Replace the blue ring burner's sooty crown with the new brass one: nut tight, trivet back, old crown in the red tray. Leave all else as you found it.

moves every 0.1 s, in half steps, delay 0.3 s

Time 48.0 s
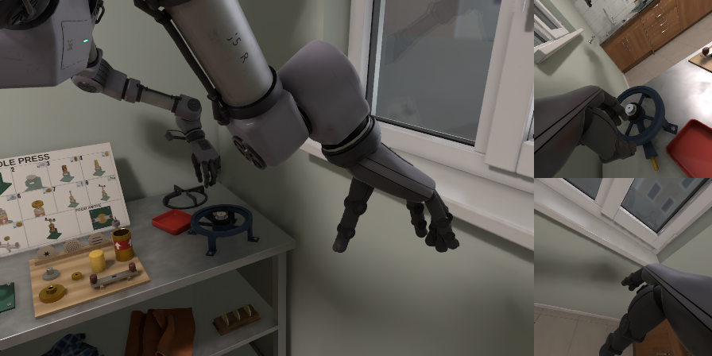C522 R535564364500600500598500520096t515488623i526605624m505606625r484606622l460602603e467463314 L448626563501600500446501584037t515479624i523427625m505428625r489460566l473462559e371536556

L538538449502592504500
L520534473502564504500
L506528489502540504500
hold
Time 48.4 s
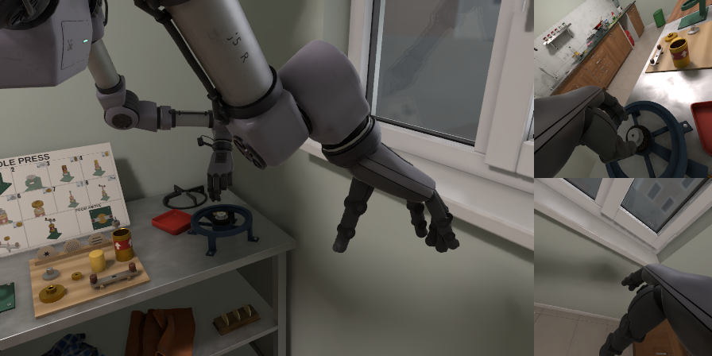C522 R535564363500600500598500520096t515488623i526605624m505606625r484606622l460602603e467463314 L459632547502600499518501598037t515479624i523427625m505428625r489460566l473462559e396559537

hold
L500500500503500501500
hold
L500502500
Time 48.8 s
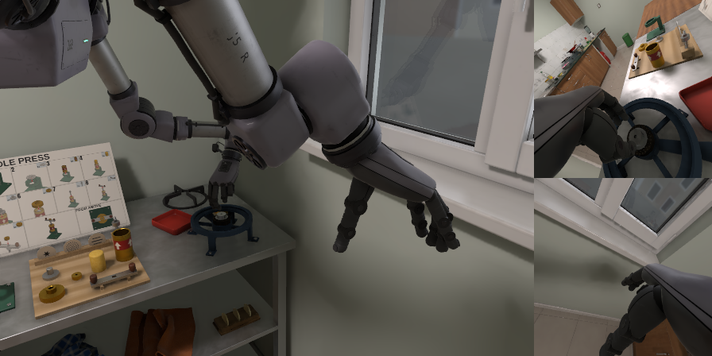C522 R535564363500600500598500520096t515488623i526605624m505606625r484606622l460602603e467463314 L461636544500600499541501591037t515479624i523427625m505428625r489460566l473462559e410563527

L499504503500504500500
L500508500500516500500
L502514499500532500500
L502522499500556500500
